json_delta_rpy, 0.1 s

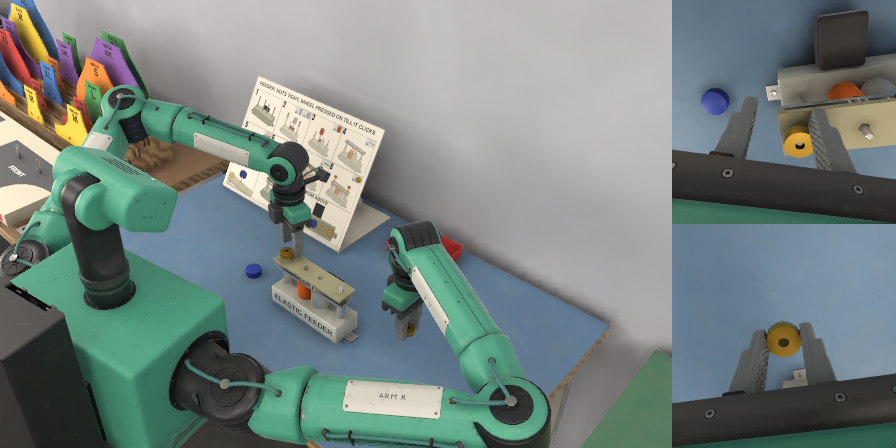R 443 -345 975, 0 0 -100, -99 17 0, 28. L 525 -8 983, 1 -1 -100, -46 -89 0, 46. Base. Camera -426 -755 1924, 67 45 -59, 55 -83 0

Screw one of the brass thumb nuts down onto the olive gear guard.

{"right": {"position": {"x": -0.8, "y": 0.3, "z": 0.5}, "grip": 0.00}, "left": {"position": {"x": -7.4, "y": 1.0, "z": 0.3}}}
